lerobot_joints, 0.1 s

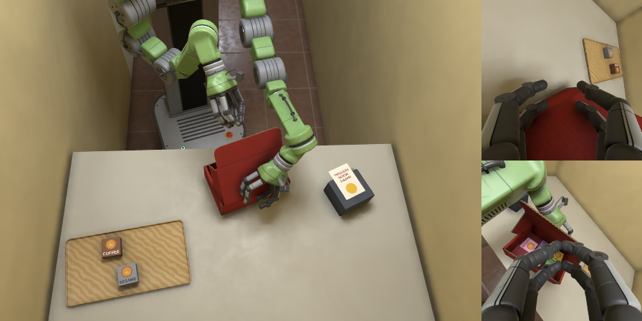R joints -30 -7 81 81 30 -131 112, 551 -13 295, 78 12 -61, 47 -76 45, 0, tips 19 -7 147, 18 6 146, -18 5 146, -18 -7 146. L joints -4 44 28 38 70 -105 121, 736 -5 114, 28 -63 -73, -30 -77 56, 45, tips 18 31 146, 18 -30 146, -18 -30 147, -18 30 147. Torso joints 581. Base. Camera 1113 -237 1288, -40 18 -90, 33 94 5
{"right_j1.pos": -29.7, "right_j2.pos": -7.0, "right_j3.pos": 80.7, "right_j4.pos": 81.0, "right_j5.pos": 30.2, "right_j6.pos": -130.6, "right_j7.pos": 111.6, "right_grip.pos": 0, "right_thumb_x.pos": 18.7, "right_thumb_y.pos": -6.8, "right_thumb_z.pos": 146.5, "right_index_x.pos": 18.4, "right_index_y.pos": 5.6, "right_index_z.pos": 146.4, "right_middle_x.pos": -18.4, "right_middle_y.pos": 4.8, "right_middle_z.pos": 146.5, "right_ring_x.pos": -18.4, "right_ring_y.pos": -7.5, "right_ring_z.pos": 146.5, "left_j1.pos": -4.3, "left_j2.pos": 44.0, "left_j3.pos": 27.5, "left_j4.pos": 38.0, "left_j5.pos": 70.4, "left_j6.pos": -104.5, "left_j7.pos": 120.6, "left_grip.pos": 36, "left_thumb_x.pos": 18.5, "left_thumb_y.pos": 30.6, "left_thumb_z.pos": 146.3, "left_index_x.pos": 18.4, "left_index_y.pos": -30.3, "left_index_z.pos": 146.3, "left_middle_x.pos": -18.4, "left_middle_y.pos": -30.3, "left_middle_z.pos": 146.9, "left_ring_x.pos": -18.4, "left_ring_y.pos": 30.3, "left_ring_z.pos": 146.7, "t1.pos": 581.2, "forward.pos": 0.0, "left.pos": 0.0, "turn_left.pos": 0.0}

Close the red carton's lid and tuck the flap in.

{"right_j1.pos": -29.7, "right_j2.pos": -7.0, "right_j3.pos": 80.7, "right_j4.pos": 81.0, "right_j5.pos": 30.2, "right_j6.pos": -130.6, "right_j7.pos": 111.6, "right_grip.pos": 0, "right_thumb_x.pos": 18.7, "right_thumb_y.pos": -3.2, "right_thumb_z.pos": 144.9, "right_index_x.pos": 18.4, "right_index_y.pos": 0.8, "right_index_z.pos": 144.6, "right_middle_x.pos": -18.4, "right_middle_y.pos": -0.2, "right_middle_z.pos": 144.5, "right_ring_x.pos": -18.4, "right_ring_y.pos": -2.7, "right_ring_z.pos": 144.8, "left_j1.pos": -4.6, "left_j2.pos": 41.6, "left_j3.pos": 28.6, "left_j4.pos": 40.5, "left_j5.pos": 71.0, "left_j6.pos": -105.0, "left_j7.pos": 116.8, "left_grip.pos": 36, "left_thumb_x.pos": 18.5, "left_thumb_y.pos": 30.7, "left_thumb_z.pos": 146.2, "left_index_x.pos": 18.4, "left_index_y.pos": -30.5, "left_index_z.pos": 146.2, "left_middle_x.pos": -18.4, "left_middle_y.pos": -30.4, "left_middle_z.pos": 146.9, "left_ring_x.pos": -18.4, "left_ring_y.pos": 30.4, "left_ring_z.pos": 146.6, "t1.pos": 581.2, "forward.pos": 0.2, "left.pos": 0.0, "turn_left.pos": 0.0}
